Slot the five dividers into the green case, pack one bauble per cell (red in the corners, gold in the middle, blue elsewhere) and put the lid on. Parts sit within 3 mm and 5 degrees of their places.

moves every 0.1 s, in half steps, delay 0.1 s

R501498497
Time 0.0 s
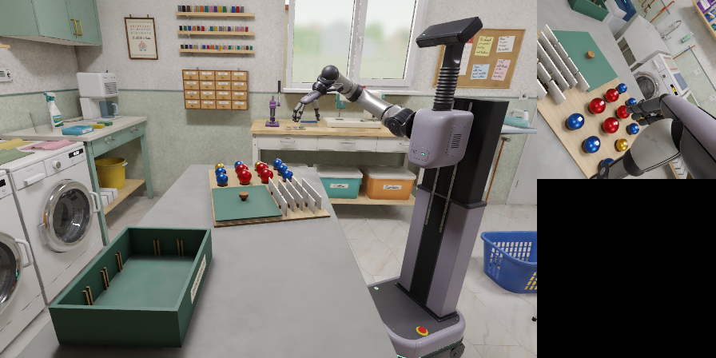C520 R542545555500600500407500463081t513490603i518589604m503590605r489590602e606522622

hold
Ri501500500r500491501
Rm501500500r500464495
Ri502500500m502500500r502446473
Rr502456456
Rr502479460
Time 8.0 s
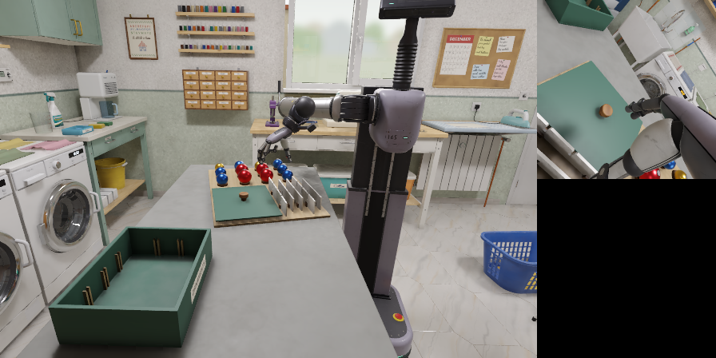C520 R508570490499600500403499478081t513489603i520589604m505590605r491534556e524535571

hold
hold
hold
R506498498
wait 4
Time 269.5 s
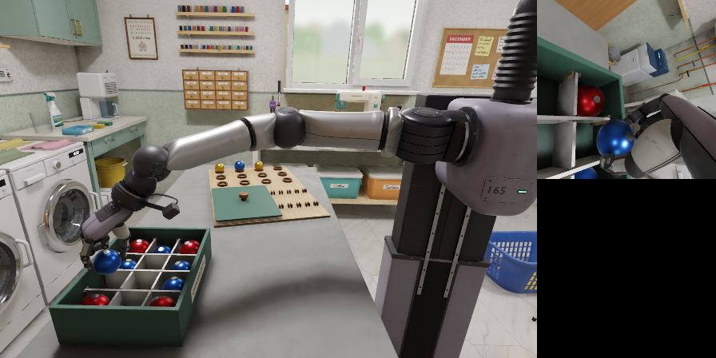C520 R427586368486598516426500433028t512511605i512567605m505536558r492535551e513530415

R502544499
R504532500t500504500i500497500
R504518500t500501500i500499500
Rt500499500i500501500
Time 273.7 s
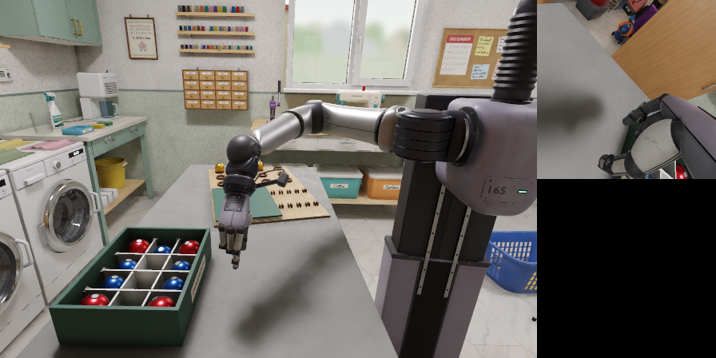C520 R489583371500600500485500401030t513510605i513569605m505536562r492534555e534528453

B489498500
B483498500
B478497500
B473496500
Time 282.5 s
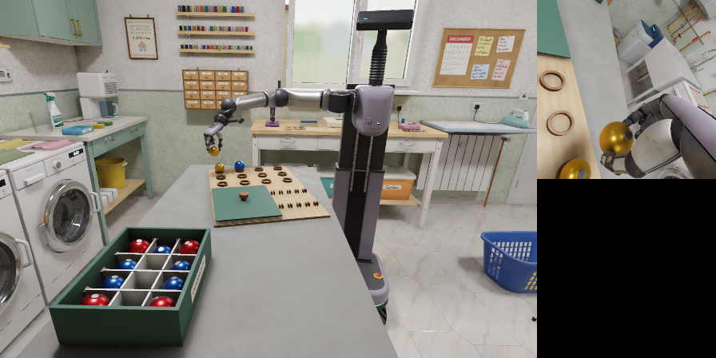C520 R444579558502600499429501430024t513514604i512564605m505536558r492535551e516529623

hold
B503500500
B509501500
B516503500
Rt499504500i502495500m500501499 B522504500
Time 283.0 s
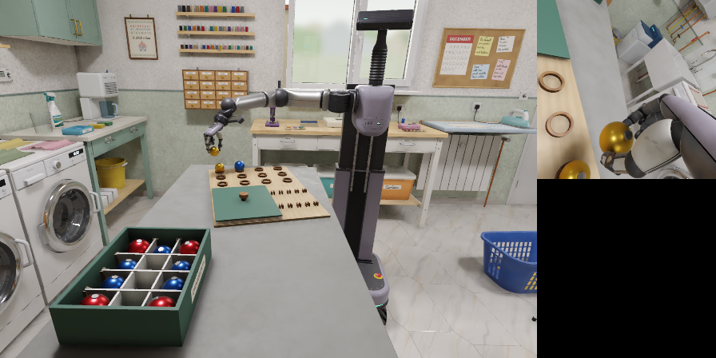C520 R444579557502600499429500430024t513514604i512564605m505536558r492535551e516529622

B529504500
B535504500
B540505500
B545507500
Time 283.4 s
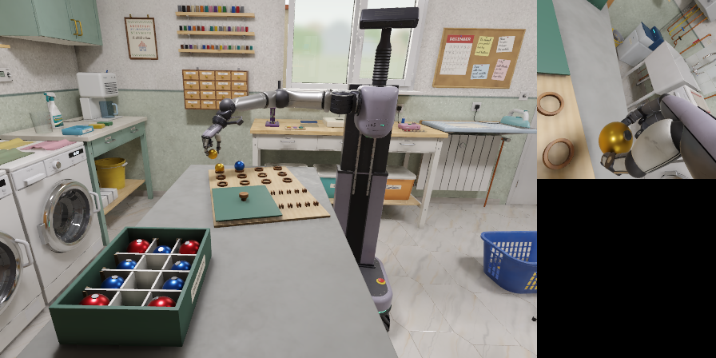C520 R444579544502600499429500430025t512513604i514564605m505537557r492535551e516529609

B550507500
B554508500
Rt501505500i499496500 B558508501
B562509501
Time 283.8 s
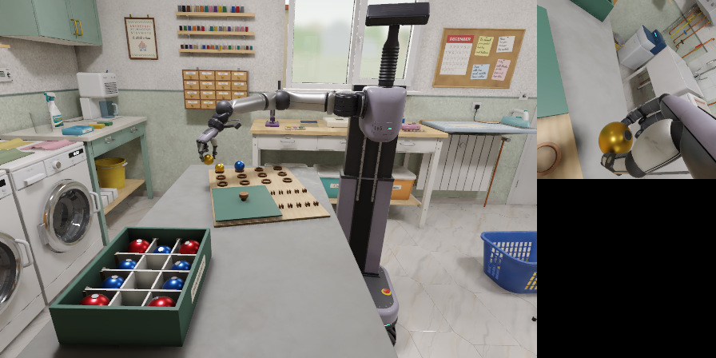C520 R444579522502600499429500430025t511513604i514564605m505537557r492535551e516529587

B565509500
B567510500
B569510500
B570510500
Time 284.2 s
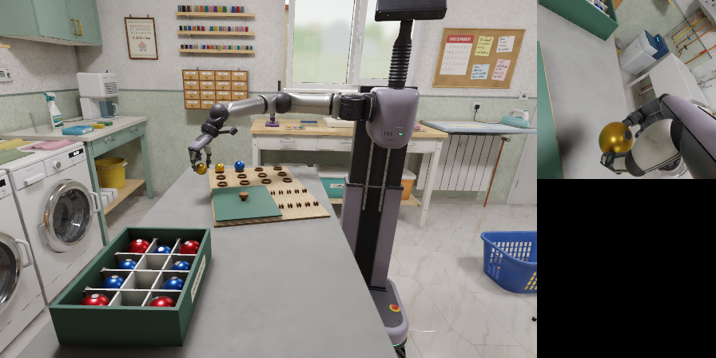C520 R444579493502600499429500430024t512514605i512564606m505537557r492535551e516529559

B571510500
B571510500
B570510500
B569510501
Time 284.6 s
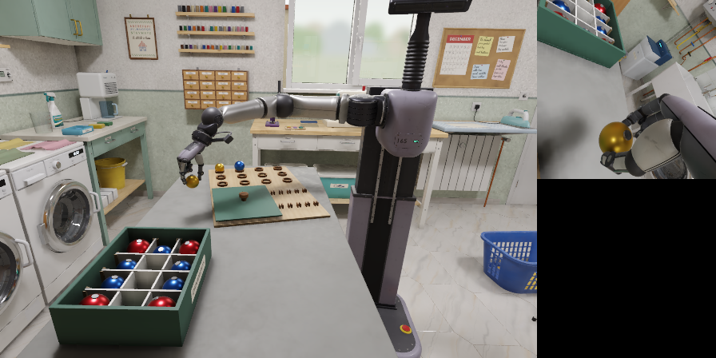C520 R443579461502600499429500430024t512514605i512565606m505537557r492535551e515529527

B568510501
B565509500
R502498499 B562508500
B559508500
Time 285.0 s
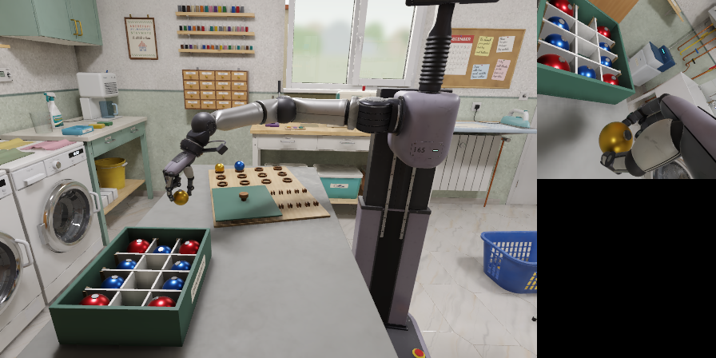C520 R443579430502600499429500429024t512514605i512565606m505537557r492535551e515529496

B555508500
B551508500
B546507500
B540506500
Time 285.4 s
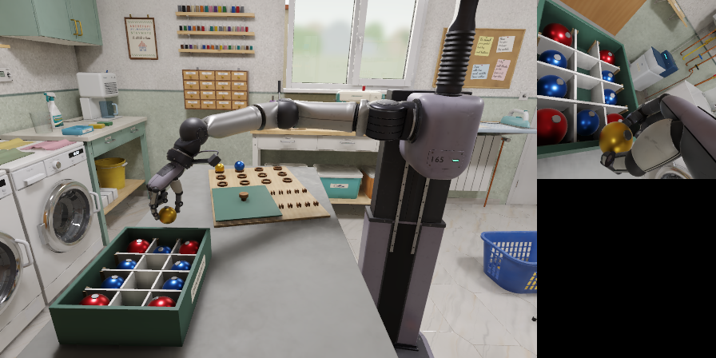C520 R443579405502600499429501429024t512514605i512565606m505537557r492535551e515529471

B535505500
B529504500
B523503500
B517502501
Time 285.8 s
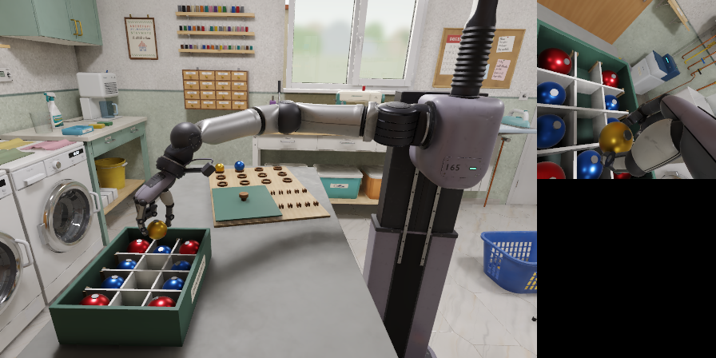C520 R443579389502600499429501429024t512514605i512565606m505537557r492535551e515529455

B510501500
B504501500
hold
hold
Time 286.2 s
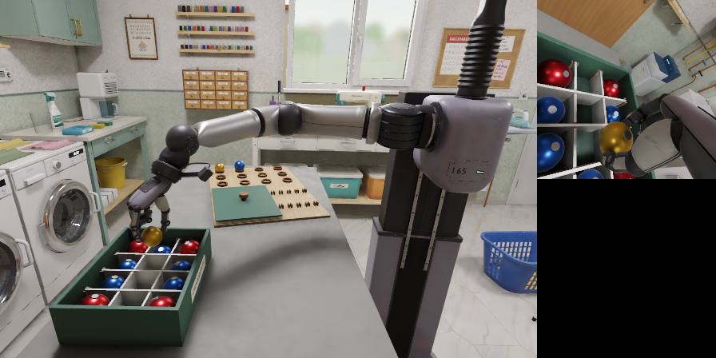C520 R443579384502600499429501429024t512514605i512565606m505537557r492535551e514529450

hold
hold
R500514494
R497532493
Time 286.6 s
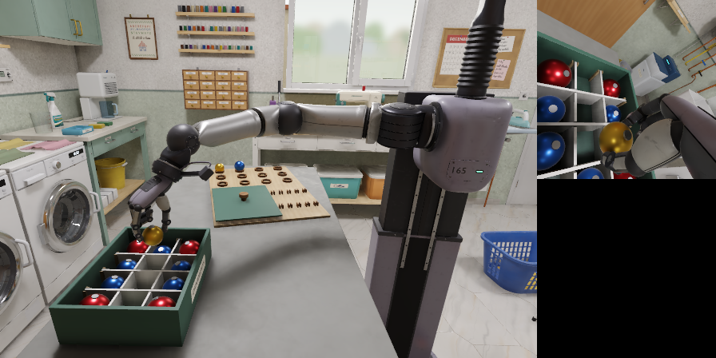C520 R443579384502600499429500429024t512514605i512565606m505537557r492535551e515529450

R497556493
R498570494
R500568496
R502558499
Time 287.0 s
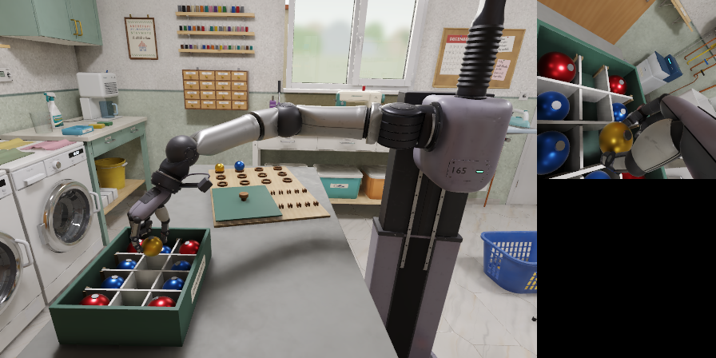C520 R442587383502600499429501429024t512514605i512565606m505537557r492535551e514530447

R502544499
R503534501t501503499i500497499
Rt500501500i500499500
Rt500499500i500501500
